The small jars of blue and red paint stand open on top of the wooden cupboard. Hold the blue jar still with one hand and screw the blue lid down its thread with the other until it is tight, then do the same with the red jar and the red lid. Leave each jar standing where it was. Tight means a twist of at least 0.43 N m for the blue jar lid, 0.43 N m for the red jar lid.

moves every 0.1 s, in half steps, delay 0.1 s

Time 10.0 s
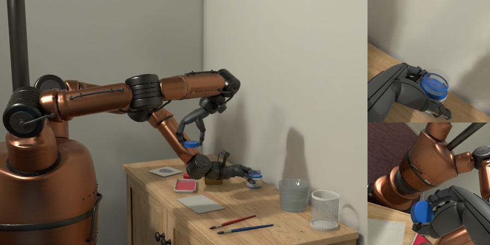C512 R505604663500600500400500506039t512513604i517565605m503564605r490558602e472557620 L563649711589538475473500404076t513505605i518416605m503415605r490415602e462584721

hold
hold
Lt500495500i500505500m500505500r500505500
hold
Li500505500m500505500r500505500
Lt500496500i500505500m500505500r500505500
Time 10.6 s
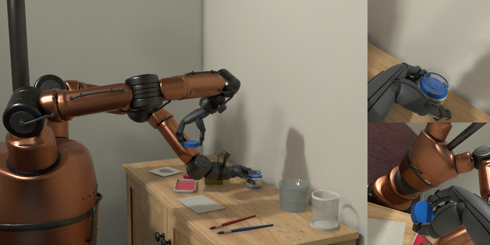C512 R505604663500600500400500506039t512513604i517565605m503564605r490558602e472557620 L563649711589538476474500404069t513501605i518420605m503419605r490419602e462584721

Lt500496500i500505500m500505500r500505500
Lt500495500i500505500m500505500r500505500
Lt500496500i500505500m500505500r500505500
Lt500496500i500505500m500505500r500505500
Rt502523495 Lt500496500i500505500m500505500r500505500
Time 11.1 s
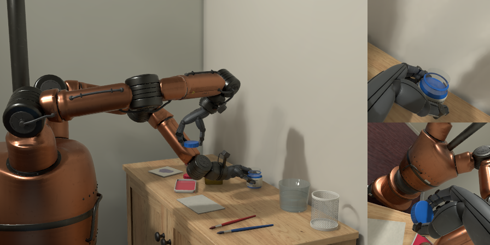C512 R505604663500600500400500506039t512513604i517565605m503564605r490558602e472557620 L563649711589538476474500404055t513495605i517428605m504427605r490427602e462584721

Lt500496500i500505500m500505500r500505500
Lt500501500i501500500m500505500r500505500
Lt500496500i500502500m500501500r500505500
Lt500486499i500506499m500502499r500501500
Lt501476497i499511499m500503499r500502500
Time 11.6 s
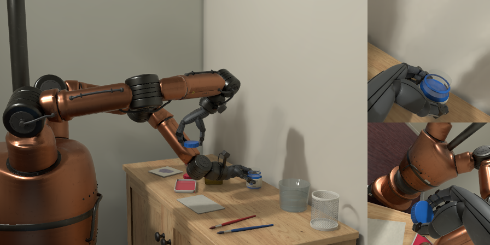C512 R505604663500600500400500506040t512513604i517565605m503564605r490558602e472557620 L563649711589538476474500404051t513494605i518431605m504431605r490432602e462584721

L497488497t501475497i500512499m500505499
L491466492t501475496i500514498m500508499
L477446483500506500500i500515498
L459436472500520500500
Re501500501 L441438461499530501500e481424557
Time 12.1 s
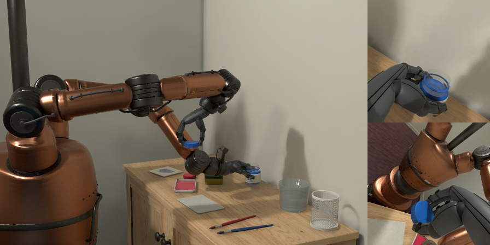C512 R505604663500600500400500505040t512513604i517565605m503564605r490558602e472557620 L559641708588538472470500405049t513492604i518431605m503431605r489431602e461573727

L427446455499532501500
L419458454499532499500
L413472454499534499500
L409484455500534500500
Rt503523495 L405492456500534500500
